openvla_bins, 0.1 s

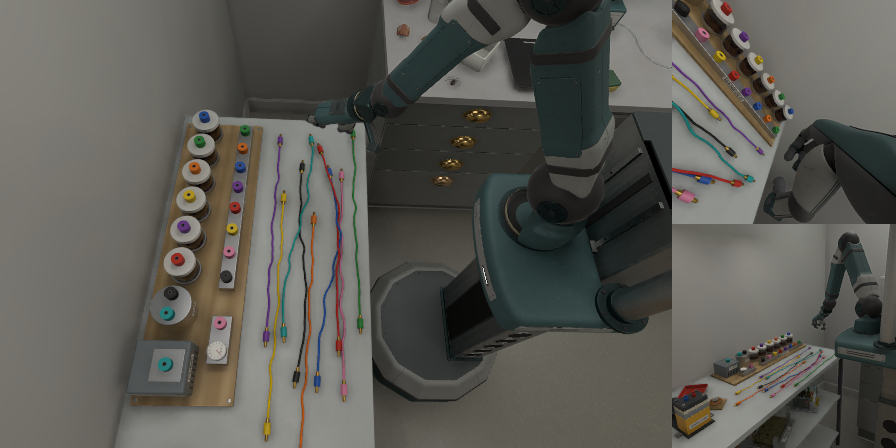R -11 -232 993, -1 9 100, -98 -22 1, 16, tips 17 25 106, 17 68 107, 6 43 74. Base. Camera 994, 6 -44 -90

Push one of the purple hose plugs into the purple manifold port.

128 118 147 134 131 127 42 128 128 128 128 128 128 128 128 128 128 128 128
